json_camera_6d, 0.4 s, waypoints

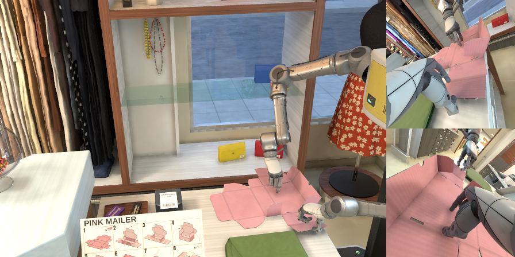R 404 287 1861, 3 90 43, 9 42 -90, 29, tips 13 19 134, 16 81 134, 7 47 78, -11 44 70. L 479 403 1581, -8 83 55, 63 46 -62, 24, tips 15 -21 123, 18 -76 123, 7 -47 80, -11 -43 71. Base. Camera 1118, -3 -89 -45
{"right": {"position": [0.404, 0.287, 1.861], "rotation": [0.995, -0.063, 0.074, 0.094, 0.424, -0.901], "gripper": 0.029, "thumb": [0.013, 0.019, 0.134], "index": [0.016, 0.081, 0.134], "middle": [0.007, 0.047, 0.078], "ring": [-0.011, 0.044, 0.070]}, "left": {"position": [0.479, 0.403, 1.581], "rotation": [0.770, -0.297, 0.564, 0.633, 0.463, -0.620], "gripper": 0.024, "thumb": [0.015, -0.021, 0.123], "index": [0.018, -0.076, 0.123], "middle": [0.007, -0.047, 0.080], "ring": [-0.011, -0.043, 0.071]}, "base": [0.000, 0.000, 0.000]}

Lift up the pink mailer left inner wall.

{"right": {"position": [0.408, 0.300, 1.866], "rotation": [0.994, -0.071, 0.077, 0.100, 0.425, -0.899], "gripper": 0.014, "thumb": [0.014, 0.027, 0.133], "index": [0.016, 0.087, 0.135], "middle": [0.007, 0.047, 0.078], "ring": [-0.011, 0.044, 0.070]}, "left": {"position": [0.476, 0.362, 1.596], "rotation": [0.886, -0.227, 0.405, 0.458, 0.574, -0.679], "gripper": 0.012, "thumb": [0.017, -0.033, 0.121], "index": [0.017, -0.076, 0.123], "middle": [0.007, -0.047, 0.080], "ring": [-0.011, -0.043, 0.071]}, "base": [0.000, 0.000, 0.000]}
